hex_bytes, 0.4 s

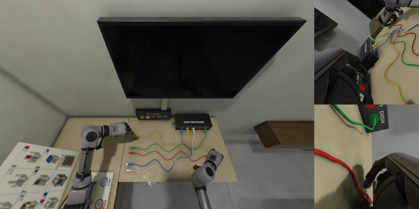R 407 803 111, 67 74 -6, 29 -19 94, 10, tips 16 29 108, 22 64 110, 5 43 74, -11 40 66, -27 38 59. L -190 666 244, 27 91 31, -95 30 -8, 10, tips 16 -29 108, 22 -64 109, 5 -43 74, -11 -40 66, -27 -38 59. Base. Head 0 55. Camera 809, 0 82 57, 100 0 0

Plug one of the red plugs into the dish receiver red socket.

8217F3827800800800F007FB8348077FB7D97FE800800800800800800800800800800800800800800800E52800800800800800800800800800800800800800800800800800800800800
